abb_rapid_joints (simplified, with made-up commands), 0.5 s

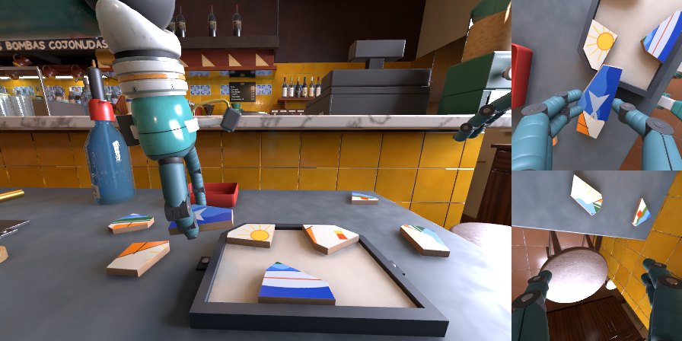R joints 32 92 11 131 77 -94 36, 441 -383 159, 41 -15 -90, 90 24 37, 126, tips 0 -75 146, 12 74 147, -12 74 147. L joints 102 61 -70 133 -101 86 -68, 406 95 77, 20 -7 -98, -94 -30 -17, 39, tips 0 29 145, 12 -29 147, -12 -27 146. Torso joints 402. Base. Camera 192 2 183, 98 2 -21, 2 -100 0
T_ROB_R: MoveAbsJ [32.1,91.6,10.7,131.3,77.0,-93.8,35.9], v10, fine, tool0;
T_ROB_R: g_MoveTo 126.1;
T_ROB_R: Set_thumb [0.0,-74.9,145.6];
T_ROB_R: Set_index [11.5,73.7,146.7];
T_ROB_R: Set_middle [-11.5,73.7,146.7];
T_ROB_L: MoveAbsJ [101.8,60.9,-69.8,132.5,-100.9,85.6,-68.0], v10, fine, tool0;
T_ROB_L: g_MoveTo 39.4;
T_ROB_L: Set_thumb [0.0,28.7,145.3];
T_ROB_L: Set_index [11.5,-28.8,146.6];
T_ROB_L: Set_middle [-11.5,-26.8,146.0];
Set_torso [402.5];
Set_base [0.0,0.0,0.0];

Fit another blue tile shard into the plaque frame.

T_ROB_R: MoveAbsJ [31.9,91.4,10.5,131.2,76.8,-93.7,35.8], v10, fine, tool0;
T_ROB_R: Set_middle [-11.5,73.6,146.8];
T_ROB_L: MoveAbsJ [105.1,41.6,-71.8,129.9,-108.9,85.3,-56.0], v300, fine, tool0;
T_ROB_L: g_MoveTo 24.6;
T_ROB_L: Set_thumb [0.0,18.5,142.7];
T_ROB_L: Set_index [11.5,-20.0,144.7];
T_ROB_L: Set_middle [-11.5,-20.1,144.4];
Set_torso [403.3];
